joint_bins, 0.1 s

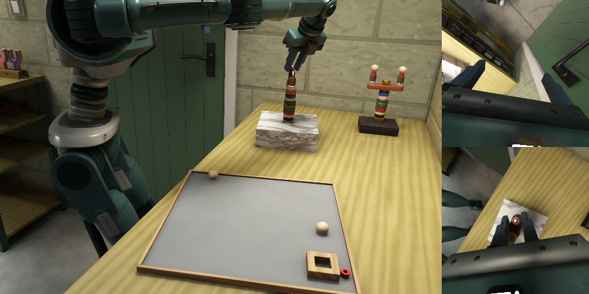R joints 95 7 -95 48 -56 78 -69, 570 34 225, -14 48 -87, 96 29 0, 24. L joints -5 111 21 122 116 -91 37, 330 350 305, 0 0 -100, 0 100 0, 110. Torso joints 455. Base. Camera 220 -1041 436, 11 91 -40, 99 -12 1

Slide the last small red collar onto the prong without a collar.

131 133 128 131 128 128 133 56 128 128 128 128 128 128 128 255 128 128 128 128
